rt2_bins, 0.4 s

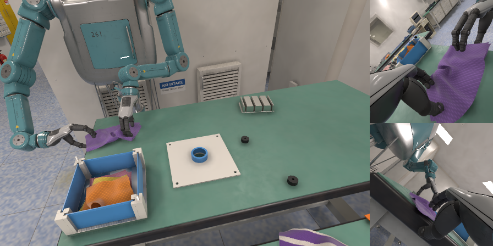R 400 -136 3, 1 75 -66, 1 66 75, 55, tips 15 12 124, 21 82 126, 4 82 125. L 388 32 16, 0 -1 -100, -98 21 0, 50, tips 15 -14 124, 21 -79 125, 4 -80 125. Base. Camera 1102 175 503, -81 10 -57, 18 98 -8

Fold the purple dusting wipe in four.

0 134 126 126 118 129 136 109 128 128 128 128 128 128 128 128 128 128 128 128 128 128 128 121 128 128 128 128 128 128 128 128 128 128 128 128
